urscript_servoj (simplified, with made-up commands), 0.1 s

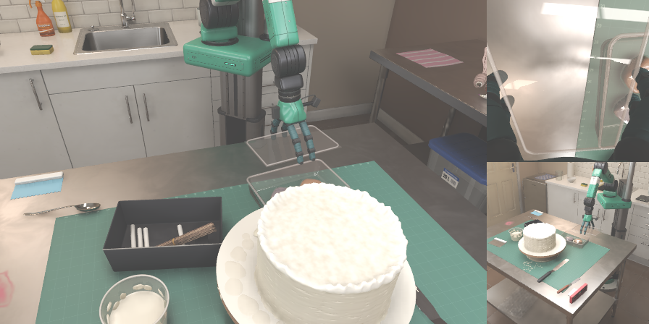R joints -52 50 99 8 24 -5, 376 433 67, 2 12 -99, 64 76 11, 126, tips 18 -82 141, 18 85 140, -18 86 139, -18 -83 140. Torso joints 936. Camera 1219 745 638, -72 -40 -57, -49 87 0
servoj([-0.9134, 0.8737, 1.7344, 0.1441, 0.4250, -0.0947])
rq_move(0)
set_thumb([0.018, -0.082, 0.141])
set_index([0.018, 0.085, 0.140])
set_middle([-0.018, 0.086, 0.139])
set_ring([-0.018, -0.083, 0.140])
set_torso([0.936])

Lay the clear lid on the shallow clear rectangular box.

servoj([-0.8340, 0.9349, 1.5801, 0.1415, 0.5253, -0.1911])
set_thumb([0.018, -0.073, 0.145])
set_index([0.018, 0.067, 0.147])
set_middle([-0.018, 0.069, 0.146])
set_ring([-0.018, -0.069, 0.146])
